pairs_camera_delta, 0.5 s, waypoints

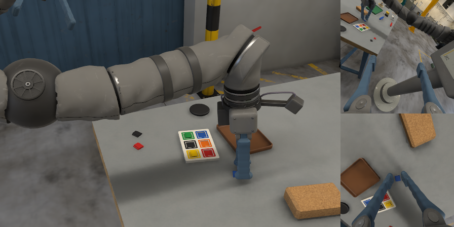R 150 109 723, 13 83 54, -11 55 -83, 24. L -326 -251 909, 20 84 -51, -84 -12 -53, 124. Camera 516, 0 -83 -56

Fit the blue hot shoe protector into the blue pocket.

R: position x=+2 y=+12 z=+8 rotation rx=+0.0 ry=+0.0 rz=-0.2 grip=-15 | L: position x=+0 y=+0 z=+0
